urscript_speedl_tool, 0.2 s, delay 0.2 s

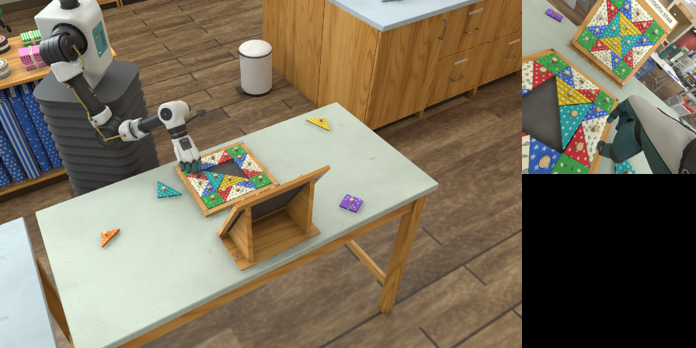R -260 1107 1223, 0 100 0, 50 0 -86, 23, tips 15 20 124, 15 73 125, 7 43 74, -10 40 65, -22 41 58. Base. Camera 1182, -2 68 74, 100 2 0

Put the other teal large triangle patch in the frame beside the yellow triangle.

speedl(in_tool([-0.171, -0.079, 0.020, -0.01, 0.00, -0.59]), a=5)
rq_move(196)
set_thumb([0.000, 0.000, 0.000])
set_index([0.000, 0.000, 0.000])
set_middle([0.000, 0.000, 0.000])
set_ring([0.000, 0.000, 0.000])
set_little([0.000, 0.000, 0.000])
set_base([0.000, 0.000, 0.00])
